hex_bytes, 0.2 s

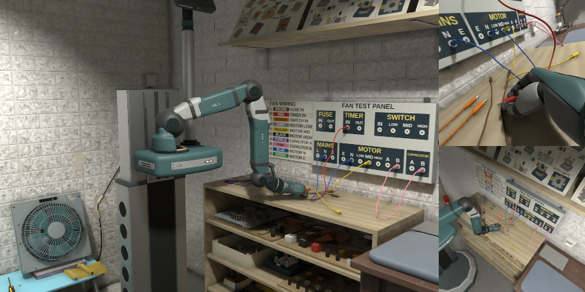R 355 446 1682, 45 51 73, 85 0 -53, 4, tips 17 33 124, 16 61 125, 7 43 72. Base. Camera 457, 0 14 99, 100 1 0

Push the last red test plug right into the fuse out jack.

7F78027FC800800800FFF8008157F98007F07F48007FB7EB800800800
